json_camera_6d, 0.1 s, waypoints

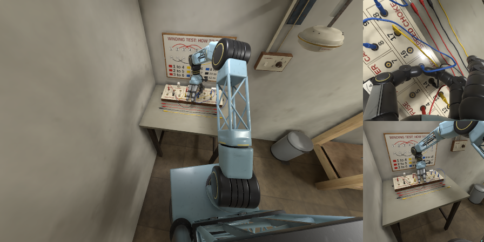R 145 -226 1052, 16 82 54, -71 48 -52, 2, tips 0 -16 158, 30 109 169, 0 10 159, -30 107 171. Base. Camera 787, 0 -59 -81
{"arm": {"position": [0.145, -0.226, 1.052], "rotation": [0.689, 0.303, -0.658, -0.708, 0.477, -0.521], "gripper": 0.002, "thumb": [0.000, -0.016, 0.158], "index": [0.030, 0.109, 0.169], "middle": [0.000, 0.010, 0.159], "ring": [-0.030, 0.107, 0.171]}, "base": [0.000, 0.000, 0.000]}

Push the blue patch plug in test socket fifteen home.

{"arm": {"position": [0.143, -0.216, 1.061], "rotation": [0.690, 0.294, -0.661, -0.705, 0.477, -0.524], "gripper": 0.000, "thumb": [0.000, 0.000, 0.149], "index": [0.030, 0.099, 0.175], "middle": [0.000, -0.012, 0.145], "ring": [-0.030, 0.108, 0.170]}, "base": [0.000, 0.000, 0.000]}
